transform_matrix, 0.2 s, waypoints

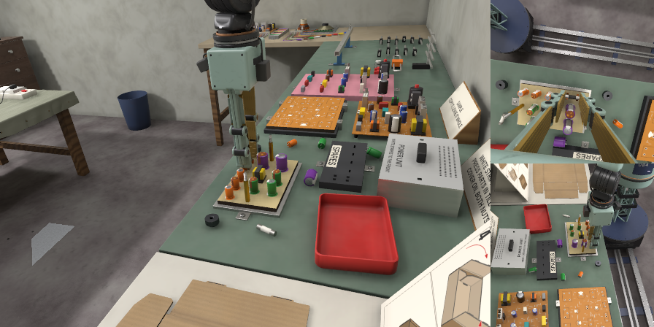R 670 -403 51, 0 0 -100, 100 -1 0, 37. Camera -7 -660 417, 82 32 -48, 32 -94 -9
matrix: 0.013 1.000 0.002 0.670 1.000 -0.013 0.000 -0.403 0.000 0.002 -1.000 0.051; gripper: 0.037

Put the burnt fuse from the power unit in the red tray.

matrix: 0.014 1.000 0.002 0.670 1.000 -0.014 -0.001 -0.403 -0.001 0.002 -1.000 0.053; gripper: 0.026
